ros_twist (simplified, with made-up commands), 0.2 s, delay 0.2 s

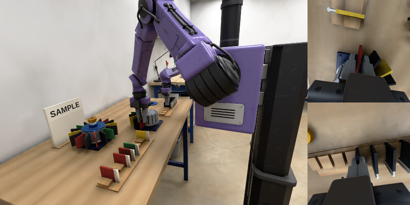R 456 -341 898, 0 1 -100, 14 -99 -1, 5. L 437 26 923, 0 0 -100, 99 14 0, 19. Base. Camera 13 627 1231, 48 -83 -29, -88 -48 -7

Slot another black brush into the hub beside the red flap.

right_twist: {linear: {x: -0.011, y: 0.024, z: 0.094}, angular: {x: -0.04, y: -0.02, z: 0.15}}
right_gripper: {position: 0.000}
left_twist: {linear: {x: -0.007, y: 0.023, z: 0.089}, angular: {x: 0.00, y: 0.01, z: -0.09}}
left_gripper: {position: 0.019}
cmd_vel: {linear: {x: 0.000, y: 0.000}, angular: {z: 0.00}}
